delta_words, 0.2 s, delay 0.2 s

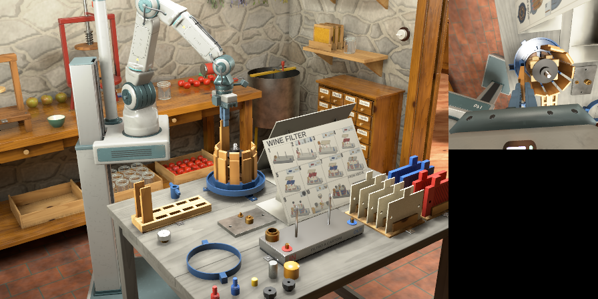R -13 637 1888, -1 100 0, 54 0 -84, 7. Base. Camera 882, -1 37 93, 100 2 0

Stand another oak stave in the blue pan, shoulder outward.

R down 52 tipaway 0 close 7 B500500500
